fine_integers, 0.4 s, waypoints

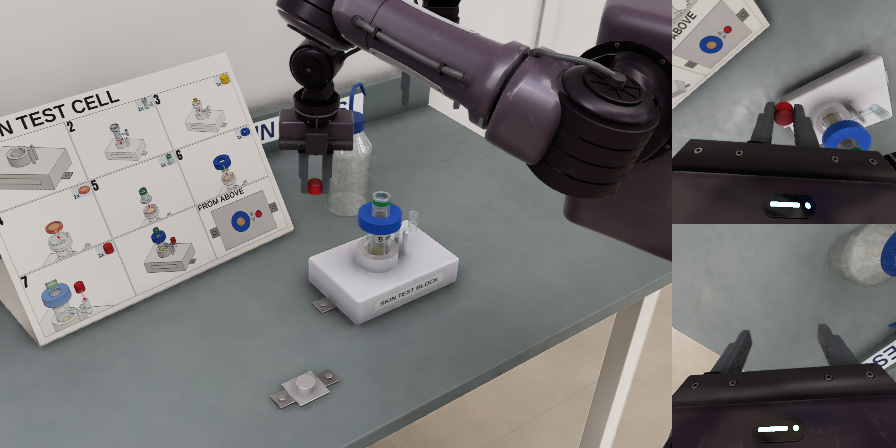R 544 -270 195, -1 1 -100, 86 50 0, 81. L 551 43 157, 0 0 -100, -76 -65 0, 22. Base. Camera -165 915 844, 51 -66 -56, -78 -63 3
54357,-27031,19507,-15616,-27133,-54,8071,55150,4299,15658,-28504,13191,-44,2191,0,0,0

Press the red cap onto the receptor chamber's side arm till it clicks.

55612,-28775,19562,-15638,-27171,-38,8071,47391,-1260,17505,-25349,18575,7,0,4,9,3
